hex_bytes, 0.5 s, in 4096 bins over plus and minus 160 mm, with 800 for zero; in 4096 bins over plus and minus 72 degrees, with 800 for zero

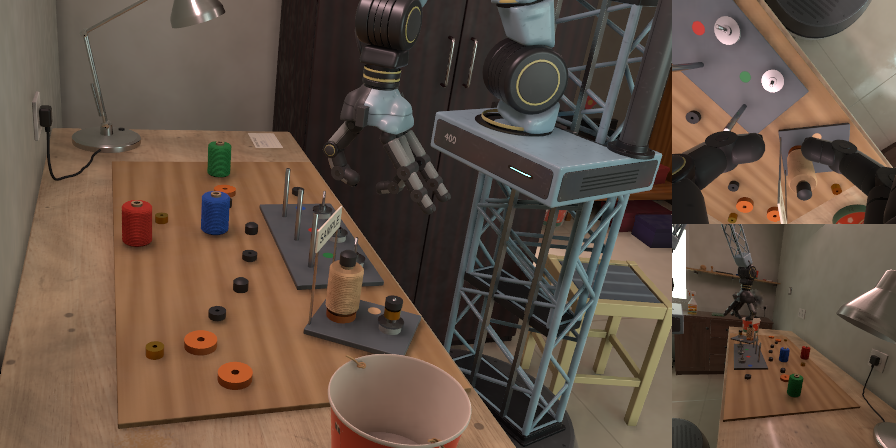R 100 433 1125, 0 100 -1, 88 -1 -47, 33, tips 0 -30 158, 30 124 157, 0 26 160, -30 121 160. Camera 623, 4 41 91, 99 -11 0

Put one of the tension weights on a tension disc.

309B127428008077D9C9280080080080080080080080C805800802801
